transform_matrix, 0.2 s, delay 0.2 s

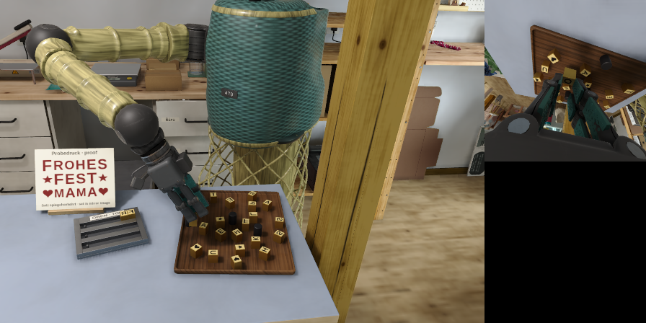R 673 187 952, -25 43 -87, -86 -50 0, 21. Base. Camera 1269 606 1460, -79 -40 -47, -48 88 4
matrix: 0.437 -0.863 -0.253 0.673 -0.748 -0.505 0.431 0.187 -0.500 0.001 -0.866 0.952; gripper: 0.021
base: 0.000 0.000 0.000

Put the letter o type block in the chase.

matrix: 0.581 -0.740 -0.338 0.693 -0.642 -0.672 0.368 0.066 -0.500 0.003 -0.866 0.949; gripper: 0.000
